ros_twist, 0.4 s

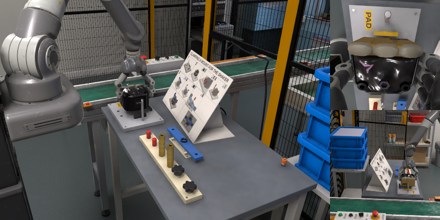R 490 321 916, 0 0 -100, 100 -8 0, 118, tips 0 -72 177, 30 69 178, 0 69 178, -30 69 178. Camera -8 -848 1489, 44 77 -46, 87 -49 1

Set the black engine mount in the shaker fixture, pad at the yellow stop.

twist: {linear: {x: 0.000, y: -0.001, z: -0.012}, angular: {x: 0.00, y: 0.00, z: 0.00}}
gripper: {position: 0.103}
thumb: {thumb_x: 0.000, thumb_y: 0.000, thumb_z: 0.000}
index: {index_x: 0.000, index_y: 0.000, index_z: 0.000}
middle: {middle_x: 0.000, middle_y: 0.000, middle_z: 0.000}
ring: {ring_x: 0.000, ring_y: 0.000, ring_z: 0.000}
